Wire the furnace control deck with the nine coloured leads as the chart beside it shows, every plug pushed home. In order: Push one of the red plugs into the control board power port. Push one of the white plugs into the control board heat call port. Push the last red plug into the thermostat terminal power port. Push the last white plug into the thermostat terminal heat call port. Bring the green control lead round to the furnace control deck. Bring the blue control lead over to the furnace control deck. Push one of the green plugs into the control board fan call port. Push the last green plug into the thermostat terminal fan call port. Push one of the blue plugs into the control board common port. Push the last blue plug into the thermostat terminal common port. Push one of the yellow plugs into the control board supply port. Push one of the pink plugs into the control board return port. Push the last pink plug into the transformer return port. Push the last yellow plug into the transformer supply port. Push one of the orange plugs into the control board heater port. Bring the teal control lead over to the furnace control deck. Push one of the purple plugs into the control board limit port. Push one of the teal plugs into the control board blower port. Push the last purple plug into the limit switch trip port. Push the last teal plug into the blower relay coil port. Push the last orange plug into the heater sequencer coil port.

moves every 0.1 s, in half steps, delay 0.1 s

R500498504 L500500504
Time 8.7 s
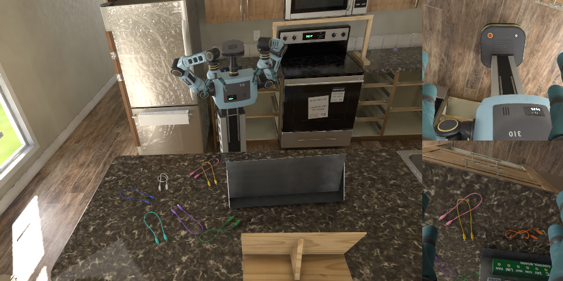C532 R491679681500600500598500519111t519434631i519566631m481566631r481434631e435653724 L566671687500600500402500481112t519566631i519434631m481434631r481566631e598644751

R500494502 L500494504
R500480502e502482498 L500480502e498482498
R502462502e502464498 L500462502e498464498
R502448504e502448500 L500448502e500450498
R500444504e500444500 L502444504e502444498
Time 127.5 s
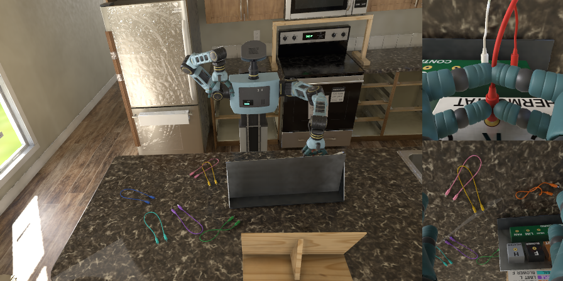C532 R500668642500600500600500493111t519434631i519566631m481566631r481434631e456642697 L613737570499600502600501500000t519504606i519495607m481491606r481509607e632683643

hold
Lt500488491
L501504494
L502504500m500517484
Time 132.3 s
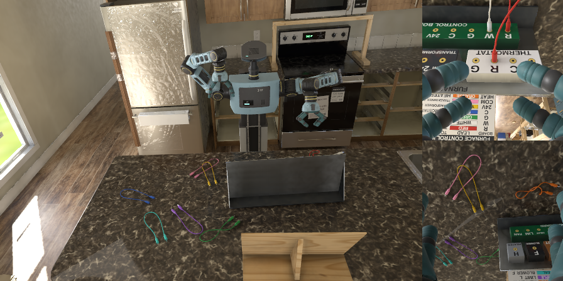C532 R500668642500600500600500493111t519434631i519566631m481566631r481434631e456642697 L612703591498592460600501498036t519526610i519474610m481474611r481526611e662669669

L428520499499528528500
L407520499498536538500
L392516500494542549500e504544480
L380506501489544559500e508556481
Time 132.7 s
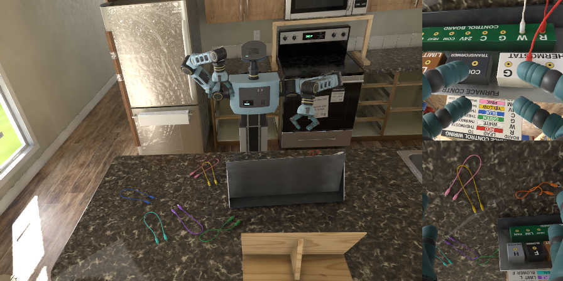C532 R500668642500600500600500493111t519434631i519566631m481566631r481434631e456642697 L600706590478590462597517483036t519526610i519474610m481474611r481526611e662672668

L376494501484544568500e510564483
L378476501479540578500e511572485
L389458496476532587500e513578491
L409436488470522593500e514586495
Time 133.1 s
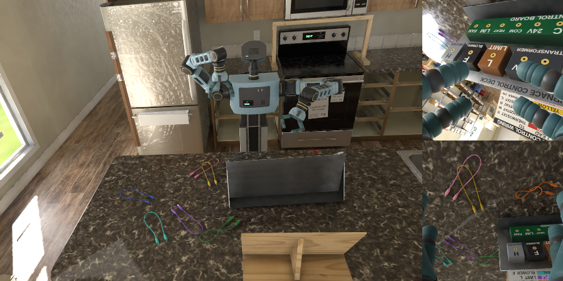C532 R500668642500600500600500493111t519434631i519566631m481566631r481434631e456642698 L579705590440572465579546459036t519526610i519474610m481474611r481526611e663680664

L438416478465508598500e516594503
Re502500496 L473398466463492602500e515594511
L512382457465476604500e516594519
L550370455470462607500
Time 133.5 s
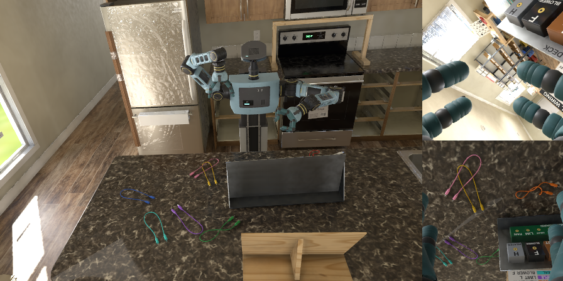C532 R500668642500600500600500493111t519434631i519566631m481566631r481434631e456642698 L568690586412525460545571445036t519526610i519474610m481474611r481526611e665694664

L590364455478448608500
L631368462488438608500
L672386468498430607500
L707416475507426602500e507590550
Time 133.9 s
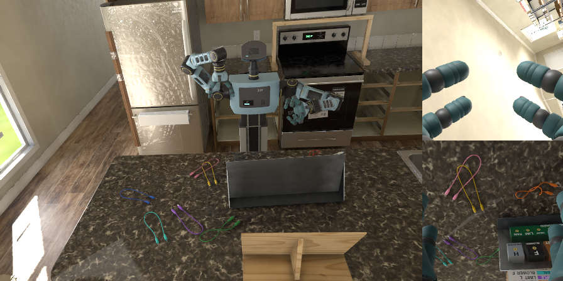C532 R500668642500600500600500493111t519434631i519566631m481566631r481434631e456642697 L582668579427471438515582445036t519526610i519474610m481474611r481526611e668706669

L732456487519420595500e505588556
L749502497530418586500e504582564
L752544515541416575500e504572570
L742578534548418564500e507560576
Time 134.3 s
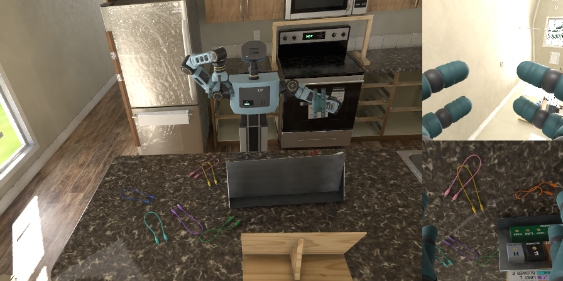C532 R500668642500600500600500493111t519434631i519566631m481566631r481434631e456642697 L619660576479455413492589455036t519526610i519474610m481474611r481526611e670718678

L724604556555422553500e507548578
L700622574564428542500e507536578
L671634587571434532500r500500499e509520575
L639640596576444521500e511504573
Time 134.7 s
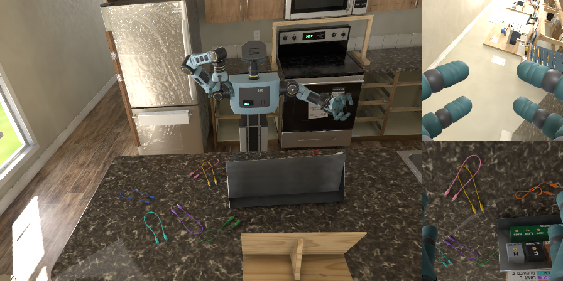C532 R500668642500600500600500493111t519434631i519566631m481566631r481434631e456642697 L656677583525484405480595478036t519526610i519474610m481474611r481526611e672726691

L610638600582454515500e516488569
L582630603583464508500e518478563
L560618603581474505500e517470555
L541602599577482503500e516468545
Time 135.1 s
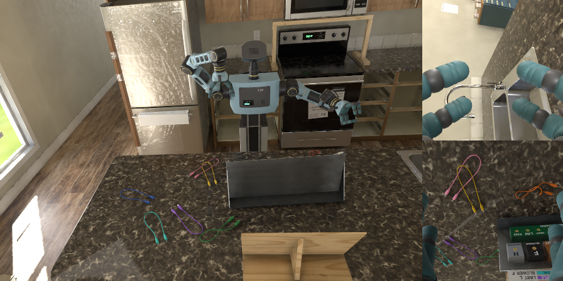C532 R500668642500600500600500493111t519434631i519566631m481566631r481434631e456642697 L674700598547525415474596514036t519526610i519474610m481474611r481526610e673728704

L527584594570488502500e516464539
L516568585562494500500e513464529
L509552574552496499500e512468525
L506540560542498500500e510472517
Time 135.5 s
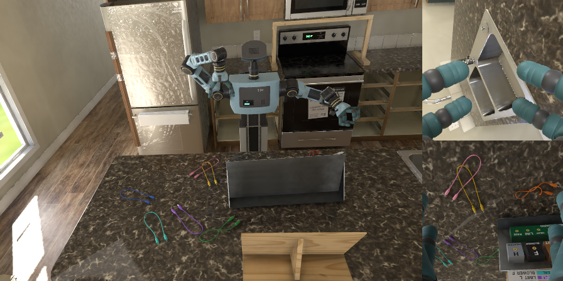C532 R500668642500600500600500493111t519434631i519566631m481566631r481434631e456642697 L679714613551553432472584546036t519526610i519474610m481474611r481526610e675724711

L502526544532498501500e509476509
L501516530522500500500
hold
hold
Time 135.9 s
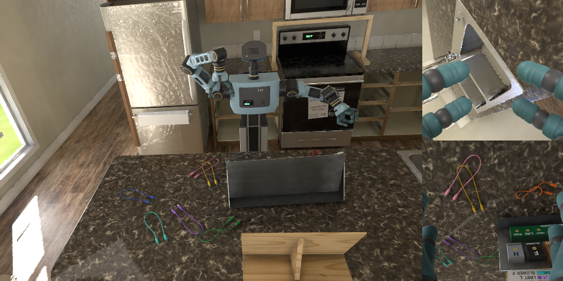C532 R500668642500600500600500493111t519434631i519566631m481566631r481434631e456642697 L680719620551564442472576559036t519526610i519474610m481474611r481526610e676720714

hold
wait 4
L496498502
hold
hold
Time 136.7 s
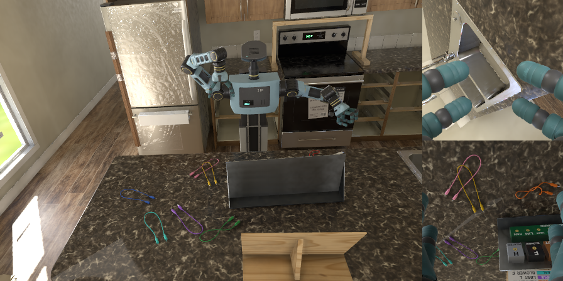C532 R500668642500600500600500493111t519434631i519566631m481566631r481434631e456642697 L680720620551565444472575560036t519526610i519474610m481474611r481526610e676720714

hold
L494514505507502505500
L491534509515504513500
L485564515528506523500
L482592522541510534500
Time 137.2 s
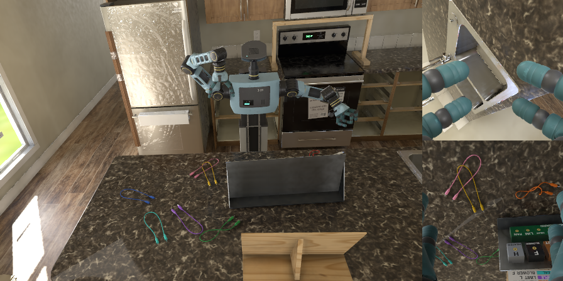C532 R500668642500600500600500493111t519434631i519566631m481566631r481434631e456642697 L679722621549568445471572563036t519526610i519474610m481474611r481526610e676720714

L477618528552512543500
L473634533559512551500e505488489
L471642533561510555500
L473644533561508555500
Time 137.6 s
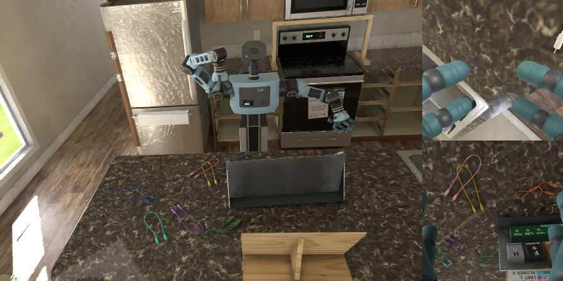C532 R500668642500600500600500493111t519434631i519566631m481566631r481434631e456642697 L675739624530588463462547580036t519526610i519474610m481474611r481526610e676720713

L477638528553504547500
L482626524542502538500
L488602519526500526500
L493576513515500515500
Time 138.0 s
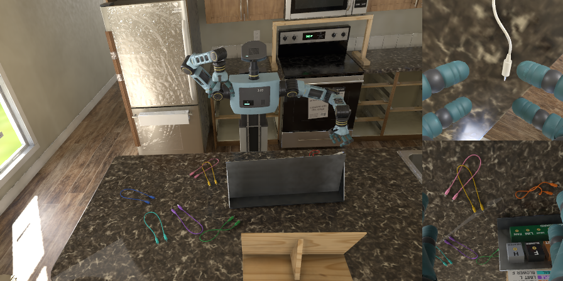C532 R500668641500600500600500493111t519434631i519566631m481566631r481434631e456642697 L671763629503600492458509590036t519526610i519474610m481474611r481526610e678717709

L497544508507500507500e501494494
Le502492498
L498506502
hold
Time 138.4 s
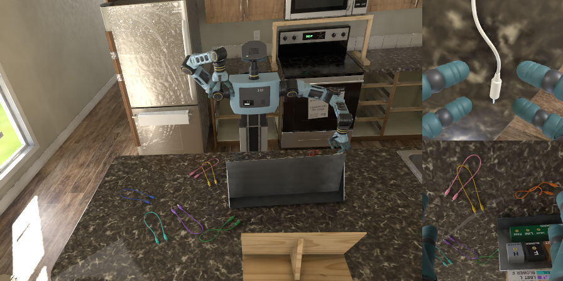C532 R500668642500600500600500493111t519434631i519566631m481566631r481434631e456642697 L670772631497600499457500590036t519526610i519474610m481474611r481526610e678716708

hold
hold
L499518508500506500500t500496499i500504499m500503498r500496499
L501538512500514500500
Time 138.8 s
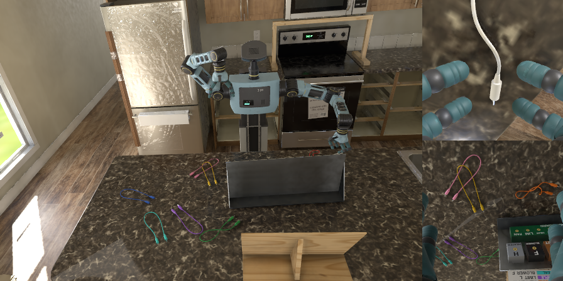C532 R500668642500600500600500493111t519434631i519566631m481566631r481434631e456642697 L670773630496600499458500591035t519526610i519474610m481474611r481526610e678715708

L501552516500516498500m500504499r500496499
L501552514498516498500t500494500i500505500m500505500r500495500
L501544510t500495500i500505500m500505500r500495500
L501532506t500495500i500505500m500505500r500495500
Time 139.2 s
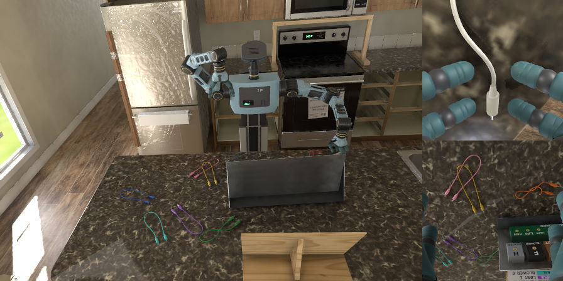C532 R500668642500600500600500493111t519434631i519566631m481566631r481434631e456642697 L670781632497600499465500594025t519520609i519479609m481478609r481521609e678717709

L500520504t500495500i500505500m500505500r500495500
Lt500495500i500505500m500504501r500496501
Lt500495500i500505500m500504501r500496501
Lt500495500i500505500m500504501r500496501
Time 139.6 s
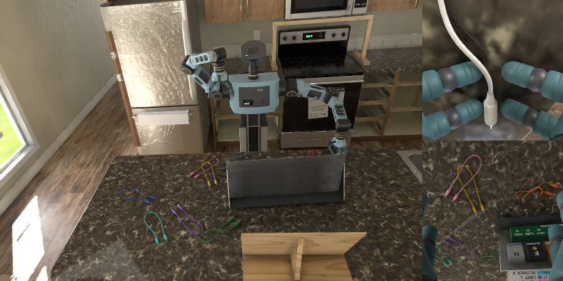C532 R499668642500600500600500493111t519434631i519566631m481566631r481434631e456642697 L670783633497600498467501594012t519513609i519485609m481484608r481514608e678717709

Lt500496501i500505501m500504502r500497502
Lt500496501i500504501m500501502r500501502
L500510504t499496501i500504501m500498502r500502502
Lt499496501i500505501
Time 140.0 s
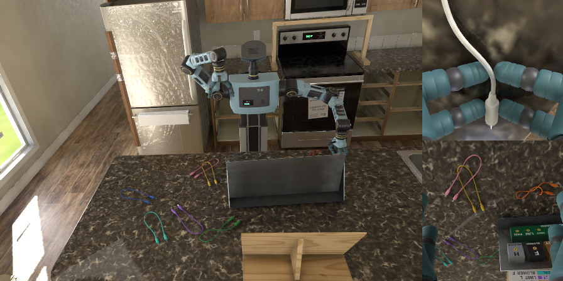C532 R499668642500600500600500493111t519434631i519566631m481566631r481434631e456642697 L670783632498600498467501594001t519508608i519491609m481487608r481512608e678717709

L500510504502500502500t500496501
Lt501498499i500504498m500503499r500497499
Lt501493494i500512490m500512492r500488492
Lt500489489i500518483m500519485r500482485
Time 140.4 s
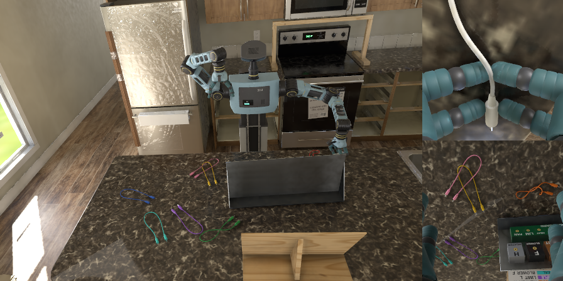C532 R500668642500600500600500493111t519434631i519566631m481566631r481434631e456642697 L670783633497600498467500594000t519505609i519492609m481487607r481512607e678717709

Lt500488488i500519481m500519484r500481484
Lt500489490i500518483r500482485
Li500517484m500518486
Lr500483486
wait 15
Le493524507
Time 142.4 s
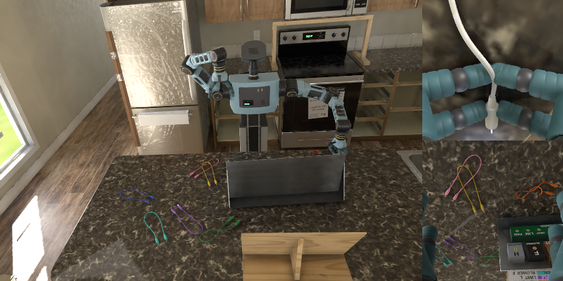C532 R500668642500600500600500493111t519434631i519566631m481566631r481434631e456642697 L670783633498600499467500594000t519504606i519494606m481489606r481510606e678717709

Le479558510
Le461592510
Le446608505
Le436612498
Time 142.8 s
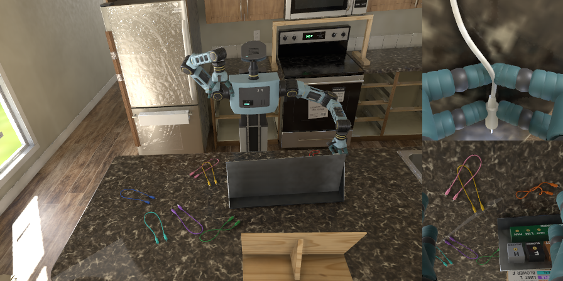C532 R500668642500600500600500493111t519434631i519566631m481566631r481434631e456642697 L671783633497600499467500594000t519504606i519494606m481489606r481510606e675724710

Le427610489
Le420602479
Le432580478
hold
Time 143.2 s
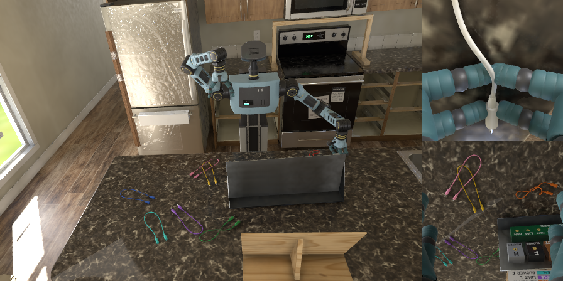C532 R500668642500600500600500493111t519434631i519566631m481566631r481434631e456642697 L671783633497600499467501594000t519504606i519494606m481489606r481510606e665741709

hold
hold
hold
hold
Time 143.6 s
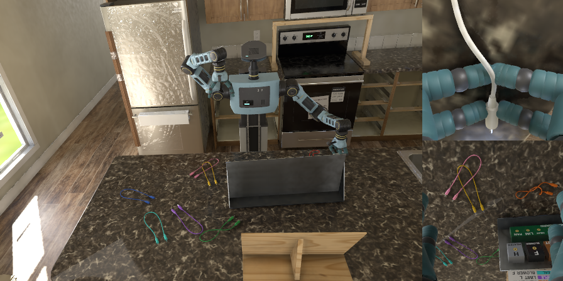C532 R500668642500600500600500493111t519434631i519566631m481566631r481434631e456642697 L671783633498600499467500594000t519504606i519495606m481489606r481510606e660746707

L496498500
L491488495e510488497
L483466486500504502500e527470489
L472442475500510500500r500482485e544450478
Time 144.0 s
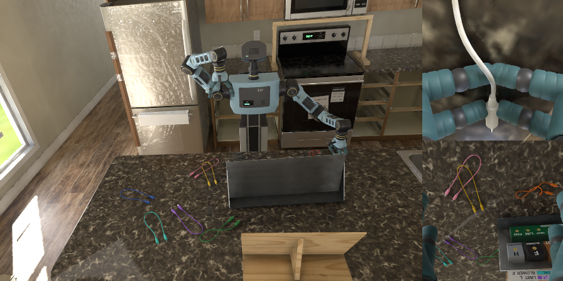C532 R500668641500600500600500493111t519434631i519566631m481566631r481434631e456642697 L670783632497600499467500594000t519504606i519495606m481489606r481510606e660746706

L456420462500526500500e559426462
L441408451500544500500e565402448
L433404446500568500500m500518484e566376436
L427406445500590500500e556368429
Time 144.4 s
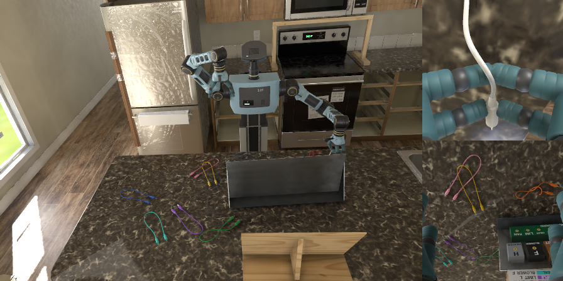C532 R500668642500600500600500493111t519434631i519566631m481566631r481434631e456642697 L663771625498600500483500599000t519504606i519495606m481489607r481510607e668736701

L429410446500604502500e529400425
L433412448500610502500e505434421
L435412446498614502500e486458415
L434410442498616502500e478460412
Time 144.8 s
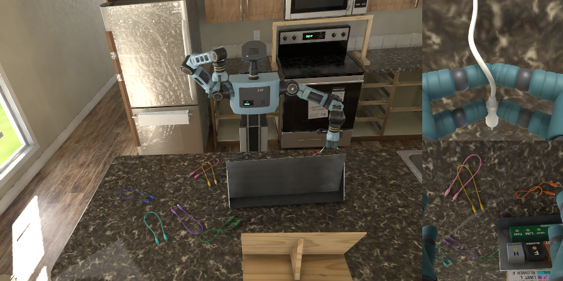C532 R500668641500600500600500493111t519434631i519566631m481566631r481434631e456642697 L652757616499600501538499593000t519504606i519495606m481489607r481510607e674719689

L436410440498616502500e472456410
L438412435496616500500e468448413
L440416433496612500500e464442417
L445424431496604500500e461436421
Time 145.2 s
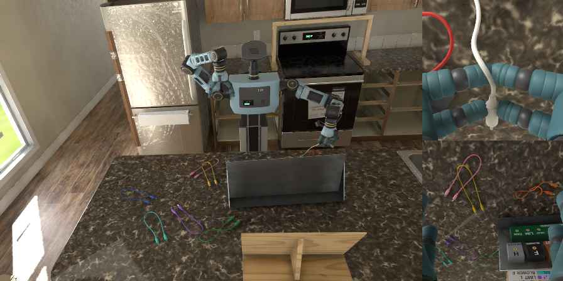C532 R500668641500600500600500493111t519434631i519566631m481566631r481434631e456642697 L641743606499600501586500551000t519504606i519495606m481489607r481510607e670713675

L455442426496586500500e455444426
L467462423496566498500e450460432
L481488423496542498500
L489506429
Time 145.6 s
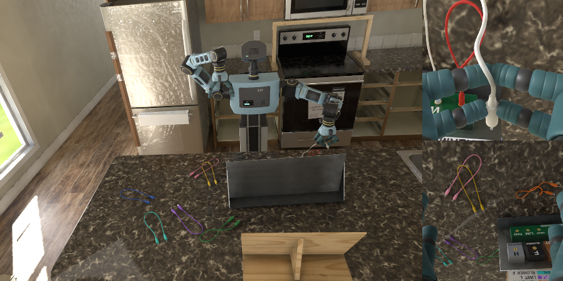C532 R500668642500600500600500493111t519434631i519566631m481566631r481434631e456642697 L635735594499600501600501507000t519504606i519495606m481489607r481510607e663704662

L495514442
L498514458
L500510476
L499504490
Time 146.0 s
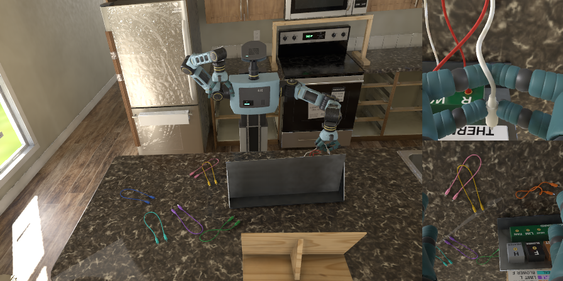C532 R500668641500600500600500493111t519434631i519566631m481566631r481434631e456642697 L634737584499600501600501500000t519504606i519495606m481489607r481510607e656703655

hold
hold
hold
L499498492496500500500
L500498480
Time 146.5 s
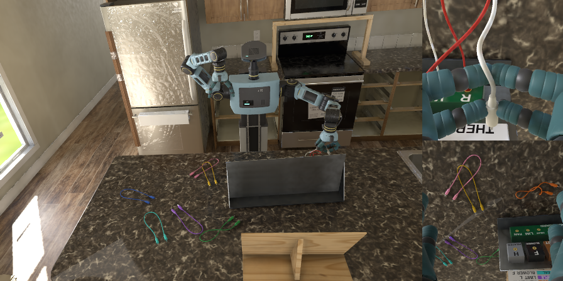C532 R500668642500600500600500493111t519434631i519566631m481566631r481434631e456642698 L634737583500600500600500501000t519504606i519495606m481489607r481510607e655703654

L499498472494498501500
L499498468494498499500
L499500470494498499500
L500502474
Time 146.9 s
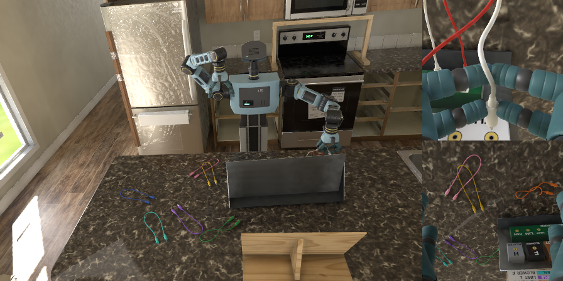C532 R500668642500600500600500493111t519434631i519566631m481566631r481434631e456642697 L634737578499600497600501502000t519504606i519495606m481489607r481510607e653702652

L500504478
L500506482498500500500
L501508484
L499508486
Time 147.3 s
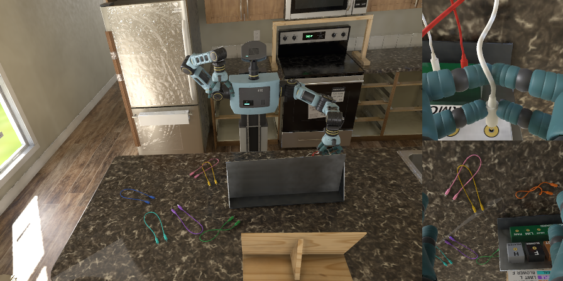C532 R500668642500600500600500493111t519434631i519566631m481566631r481434631e456642698 L634738574499600496600501502000t519504606i519495606m481489607r481510607e649701650

L499504488
L499500488
L499498486
L499498484
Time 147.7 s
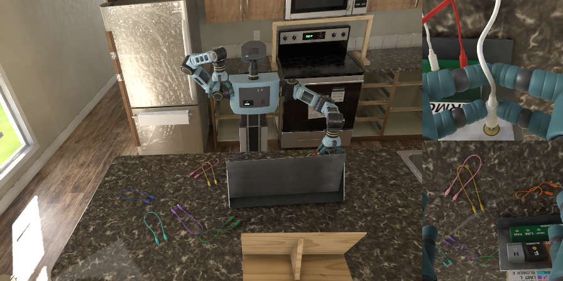C532 R500668642500600500600500493111t519434631i519566631m481566631r481434631e456642698 L634739572499600496600501502000t519504606i519495606m481489607r481510607e647701648

L500500482
L500500480
L500500480
L500500478
